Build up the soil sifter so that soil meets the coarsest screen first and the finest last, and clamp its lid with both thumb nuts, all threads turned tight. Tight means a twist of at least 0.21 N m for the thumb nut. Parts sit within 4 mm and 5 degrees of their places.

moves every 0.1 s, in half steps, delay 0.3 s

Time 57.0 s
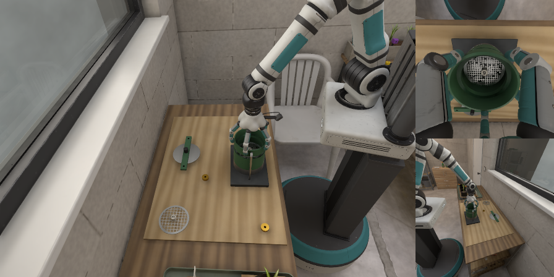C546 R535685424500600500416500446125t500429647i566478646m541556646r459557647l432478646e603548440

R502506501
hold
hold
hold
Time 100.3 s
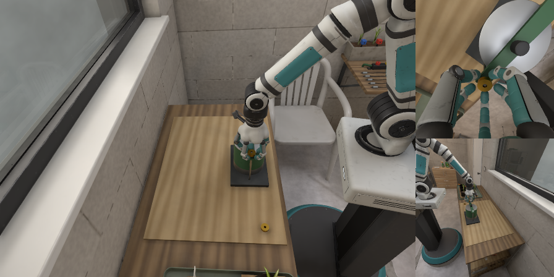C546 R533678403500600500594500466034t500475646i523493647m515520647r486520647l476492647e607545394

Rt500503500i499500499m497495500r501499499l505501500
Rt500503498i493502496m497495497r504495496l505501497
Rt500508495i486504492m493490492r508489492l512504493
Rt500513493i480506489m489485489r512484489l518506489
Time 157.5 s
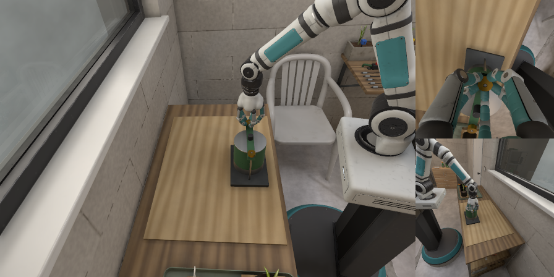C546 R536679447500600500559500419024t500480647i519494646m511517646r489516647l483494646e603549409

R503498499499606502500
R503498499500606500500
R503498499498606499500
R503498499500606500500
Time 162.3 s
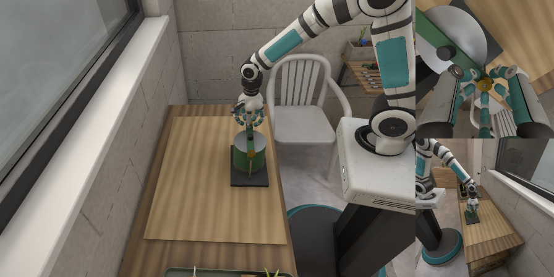C546 R536679447500600500500500600040t500472646i527491646m517523647r484523647l473491646e603549409

R503498499500396500500
R503498499500396500500
R502498501500396500500
R502498501500396500500
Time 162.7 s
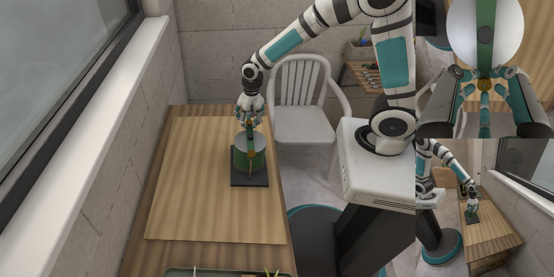C546 R536679447500600500430500571040t500472646i527491646m517523647r484523647l473491646e603549409

R502500501500396500500
R502500501500396500500
R502498501502396501500
R503498499502396501500
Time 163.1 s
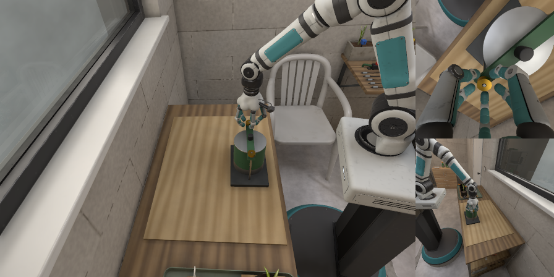C546 R536679447500600500400500501040t500472646i527491646m517523647r484523647l473491646e603549409

R503498499500396500500
R502498501500396500500
R504498501500396500500
R504498501500396500500
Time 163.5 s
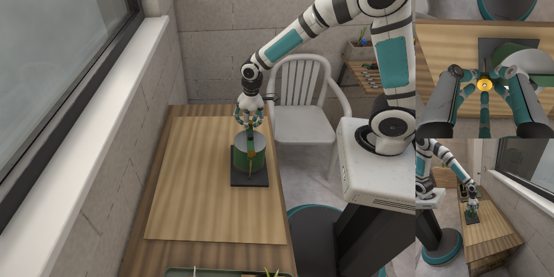C546 R536679447500600500429500430040t500472646i527491646m517523647r484523647l473491646e603549409

R502498501500398500500
R502498501500398500500
R503498499500396500500
R503498499500396500500
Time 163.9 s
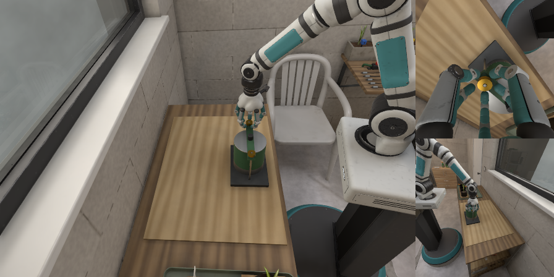C546 R536679447500600500499500400040t500472646i527491646m517523647r484523647l473491646e603549409

R502498501500424500500
R502498501500466500500
R502500501499492502500
hold
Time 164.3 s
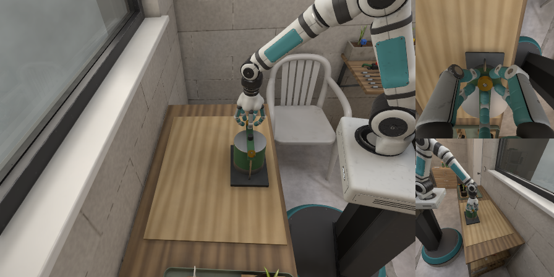C546 R536679447500600500568500427040t500472646i527491646m517523647r484523647l473491646e603549409

R504498501500500500500
hold
Ri501500500
Rt500503501i498501501m498497500r502497500l503501501
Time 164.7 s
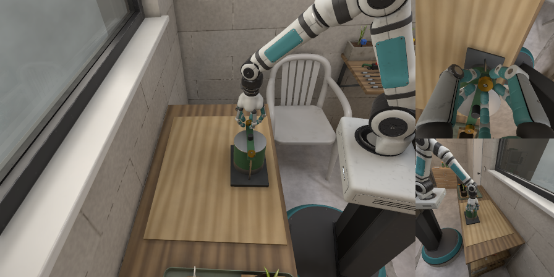C546 R536679447500600500574500433040t500472646i527491646m517523647r484523647l473491646e603549409

Rt500504500i497501500m497496500r503496500l504502500
Rt500505500i496502500m497496500r503496500l504502500
Rt500506500i495502500m497495500r503496500l505502500
Rt500505500m497495500r503496500l505501500
Rt500505500i495501500m497495500r503496500l505501500
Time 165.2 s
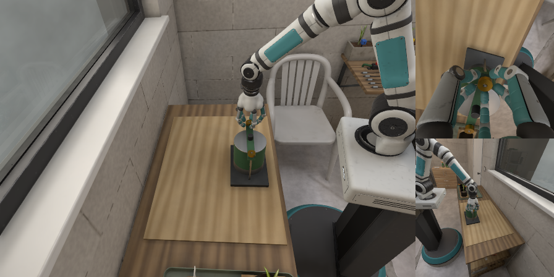C546 R536679447500600500574500432034t500475647i525492647m515520647r485520647l476492647e603549409

Rt500501500i495501500m499499500r503495500l505502500
Rt500502499i499500499m498498498r502498499l502501499
Rt500508496i491503495m493491494r506491494l510503494
Rt500513493i484506490m488484489r511485489l517505489
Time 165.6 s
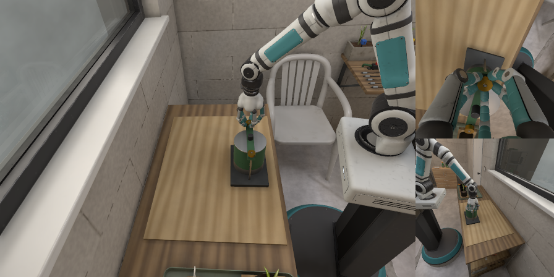C546 R536679447500600500574500432026t500480647i521493648m513517648r488516648l480494648e603549409

Rt500516491i479507487m486481486r513482486l521507487
Ri480506488m486482487r513483487l520506488
R502496501500528500500
R502496501500570500500
R502496501500598500500l520505488
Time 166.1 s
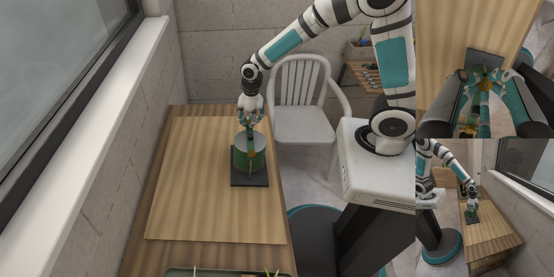C546 R536679447500600500574500432022t500481646i520494646m512516646r489515646l482495646e603549409

R502496501500606500500
R503496499500606500500
R503496499500606500500
R503496499500606500500
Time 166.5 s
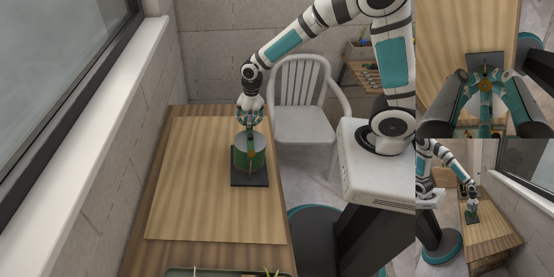C546 R536679447500600500528500404022t500481646i520494646m512515646r489515646l482495646e603549409

R503496499500606500500
R503498499500606500500l520504488
R503498499500606500500
R503496499500606500500
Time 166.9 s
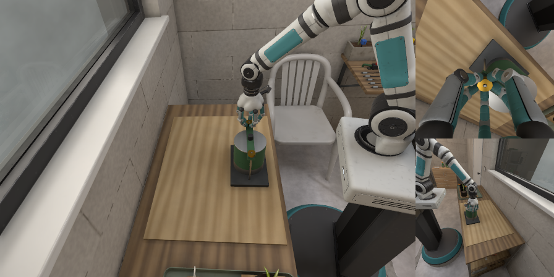C546 R536679447500600500451500413022t500481646i520494646m512515646r489515646l482495646e603549409

R503496499500606500500
R501496498500606500500
R501496498500606500500
R501496498499606502500i481506489m486484488r514484488l521503488
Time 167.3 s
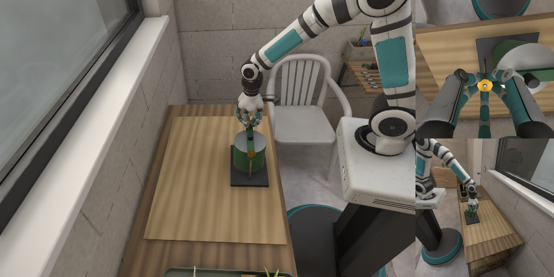C546 R536679447500600500403500474022t500481646i520494646m512515646r489515646l482494646e603549409

R501496498499606502500
R501496498500606500500
R501496498500606500500
R501496498500606500500
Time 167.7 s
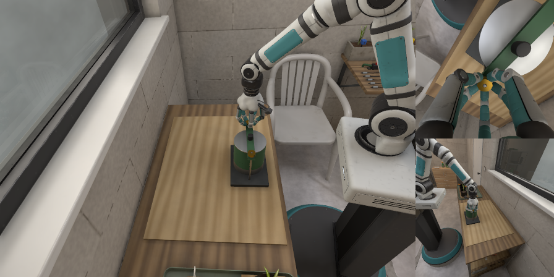C546 R536679447500600500414500551022t500481646i520493646m512515646r489515646l482494646e603549409

R501496498499606502500
R498496499499606502500i481508489m483485488r511482488l521501488
R498496499500606500500
R498496499500608500500i482510489m480487487r509481488l522500488
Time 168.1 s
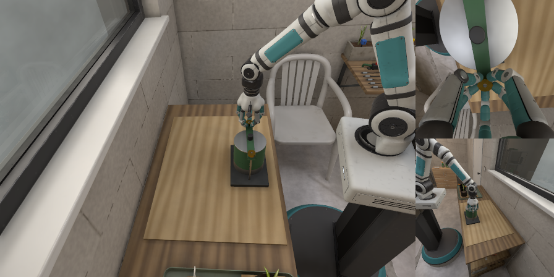C546 R537679447500600500476500597022t500481646i519493646m514514646r491516646l481495646e603549409

R500498500502608501500i484511490r507479488l520501489
R499496502502608501500
R499496502499608502500i484512489m477489487r506478487
R502498501499608502500i487513490m475490487r503475487l520500489
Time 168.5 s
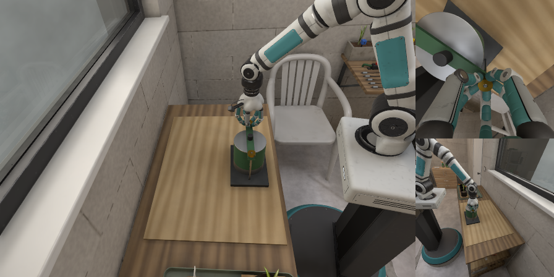C546 R537679447500600500553500585023t500481646i518491646m516513647r492518646l483494646e602549409

R504498499500608500500i490516492m474492488r500473487l523495488
R503496499500608500500t501514492i492519492r496472487l524490488
R503496499500596500500t501514492i493521492m476491487r495471487l525488488
R503496499500556500500
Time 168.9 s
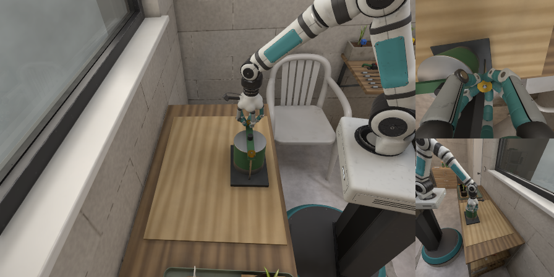C546 R536679447500600500597500523022t500482646i514488644m515512646r498520645l480500646e602549409

R501496498500520500500
hold
hold
hold
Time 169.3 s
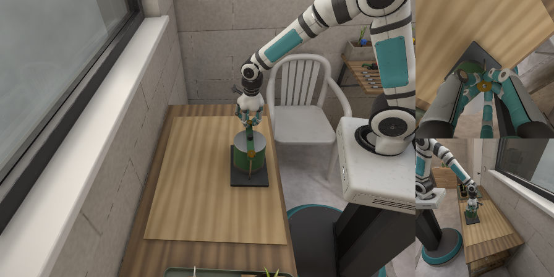C546 R536679447500600500595500470022t500481646i515490645m512514646r496519646l480497646e603549409

Rt500510495i493512495m489491493r499481493l518497492
Rt500502499i498503499m497498499r500495499l504499499
R501496496t500499500i500499500m501500500r500500499l500501500
Ri501500500m500501500r499500500l500499500
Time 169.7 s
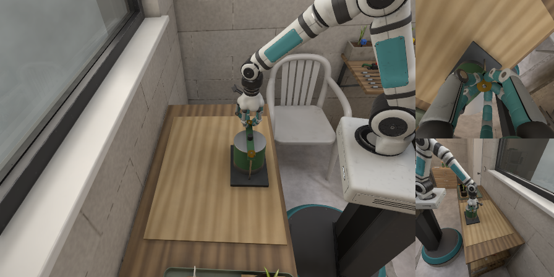C546 R536679447500600500595500470022t500481646i515490645m511514646r495519646l480496647e602549409

R501496498t500499499m499501499r499500499l499499499
Ri501501499m499501499r498500499
R503494499t500497500i503500499m500503499r497502500l496498500
R503490499500498500500t500493500i509501500m503507499r492504500l494497500
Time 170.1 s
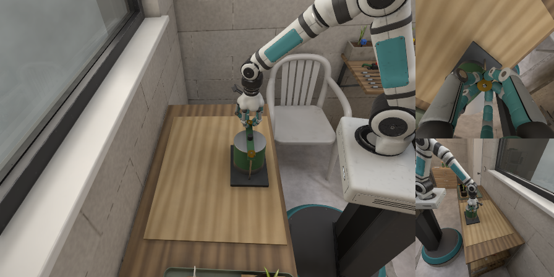C546 R536679447500600500595500469026t500480647i517488646m514516647r496521646l479497647e603549409

R503488499500486500500i511501500m503507499r490503500l495496500
R502486501500472500500t500496500i507502501m502504500r492501500
R503480499500456500500i502502502r496499501
R501474496500440500500r498499501
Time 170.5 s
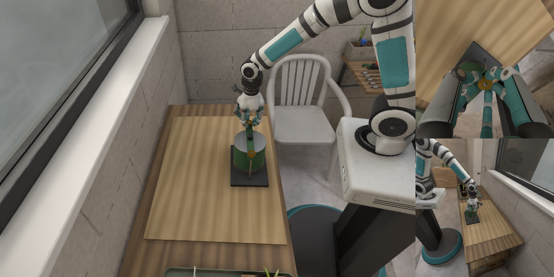C546 R536678447500600500596500470035t500475646i522489645m515520646r490524646l475494646e603548408

R502474488500426500500l500499500
R501476479500418500500
R501480473500416500500r500499500
R500484468500414500500
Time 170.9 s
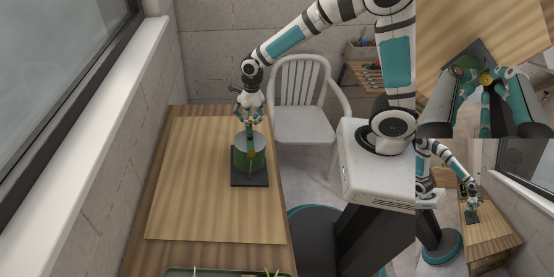C546 R536673446500600500600500508040t500472646i527491647m517523646r484524647l473492646e606547406

R501488466500414500500
R499492466500414500500
R498492468497414501500
R501494466498414499500
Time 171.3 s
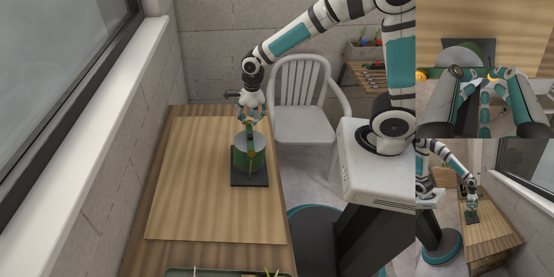C546 R536669440500600501575499566040t500472646i526491647m517523646r484523647l473491646e609545403

R501496466500414500500
R499498466500414500500
R499498466500414500500
R499498466498414499500
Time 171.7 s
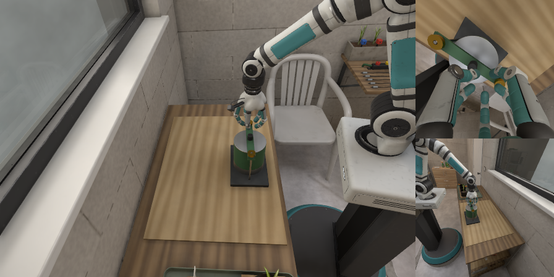C546 R535668432500600500519500598040t500472646i526491647m517523646r484523647l473491646e611545400

R501498466498414499500
R501500466500414500500
R499502466499414502500
R499500466500414500500
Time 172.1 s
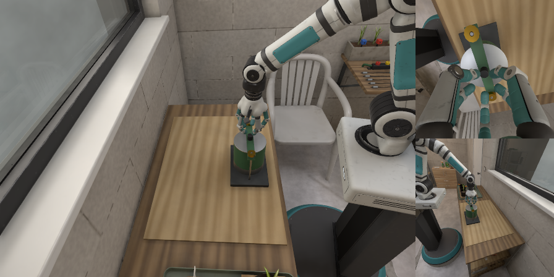C546 R535668424500600500456500590040t500472646i526491647m517523646r484523647l473491646e612544398

R501500466500414500500
R501502466498414499500
R500506468498414499500
R498506468500414500500
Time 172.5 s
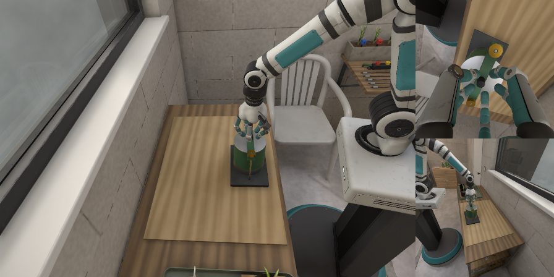C546 R534669417500600501410500544040t500472646i526491647m517523646r484523647l473491646e613544396

R498508468500414500500
R500510468500414500500
R501514473500416500500
R501518479500422500500
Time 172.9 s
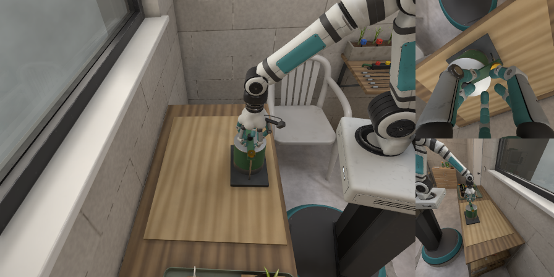C546 R534670409500600500402500480040t500472646i526491647m517523646r484523647l473491646e612544394

R501520485498432499500
R502520494498442499500
R503516499499456502500
R504510501499468502500
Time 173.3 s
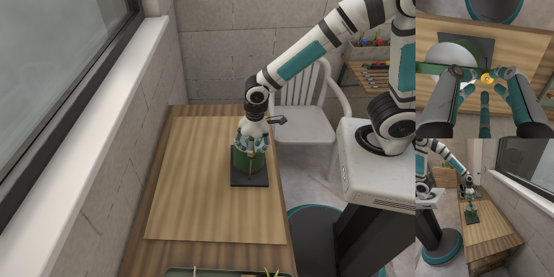C546 R533674403500600501431501428040t500472646i526491647m517523646r484523647l473491646e609545394

R502510501500482500500
R502510501
R502506501
hold
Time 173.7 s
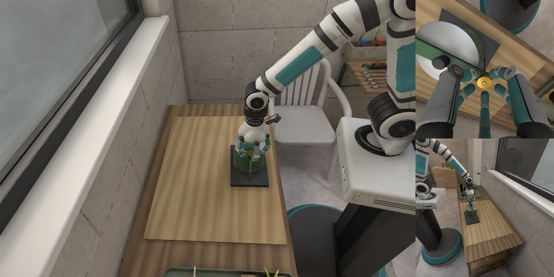C546 R533677403500600500456500410040t500472646i526491647m517523646r484523647l473491646e607545394

hold
Rt500501501i497501500r501498500l501500501
Rt500504501i494502500m498497501r503496500l504501501
Rm498497500r503496500l505502500
Rt500506500i494502500m497496500r503495500l506502500
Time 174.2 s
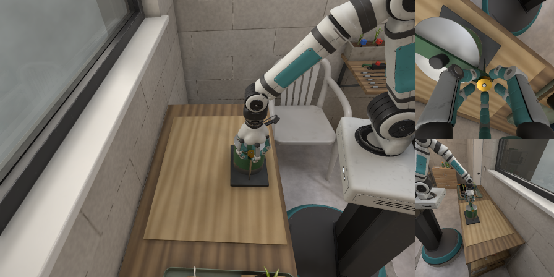C546 R533679403500600500457500410040t500472646i526491647m517523646r484523647l473491646e606545394

Rt500506500i494502500m497495500r503495500l506502500
Rt500506500i499501499m497496500r503495500l506502500
Rt500501499m497496500r501499499l506502499
Rm497495500l501500499
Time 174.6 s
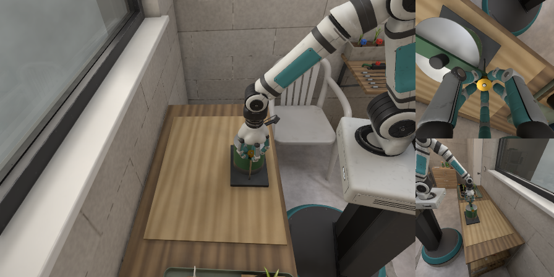C546 R533679403500600500457500410030t500477647i521493648m514520647r487518647l478493647e606545394

Rm497495500
Rt500509497i491503496m496494496r506492496l510503495
Rt500514495i485505493m492490492r509487493l517506492
Rt500514494i484505492m491489491r510486492l518506491
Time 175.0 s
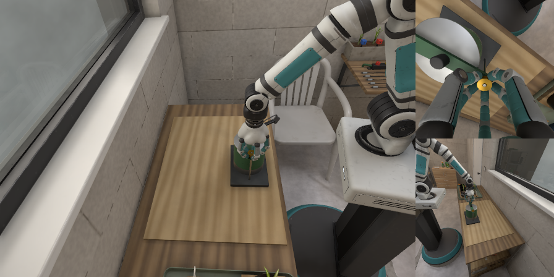C546 R533679403500600500456500410026t500478647i521493647m512515648r488517647l480493647e606545394

R502498501500508500500
R502498501500544500500i485504492m491488492
R502498501499584502500
R504498501499602502500t500514492i483507490m488488490r508484490l520503489
R504498501500606500500t500516491i481510488m484487488r507481489l523500487
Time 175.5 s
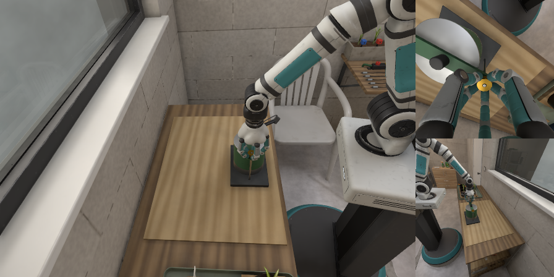C546 R533679403500600500451500413023t500480647i520494647m511515647r489516647l481495647e606546394

R504498501498606499500t500517491i480511488m482487487r507479488l524498487
R504498501499606502500t500515492i482510489m483488488r506480489l523497488
R504498501500606500500t500512494i486508492m486492491r504484492l519496491
R504498501500606500500i486508492m485491491
